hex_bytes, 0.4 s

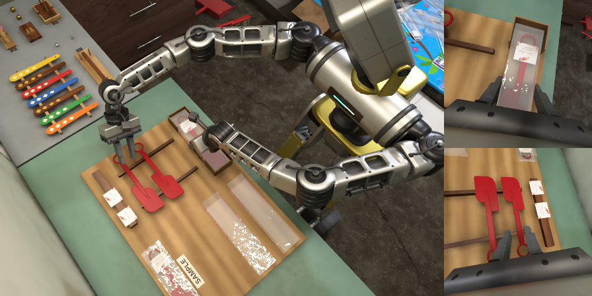R -248 988 480, 12 82 -56, -73 -31 -61, 28. L -30 1037 571, -32 87 39, 78 0 63, 62. Base. Camera 1065, 4 88 46, 100 -4 0

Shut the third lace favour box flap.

800800800800800800BED7F98078118008008004FB800800800
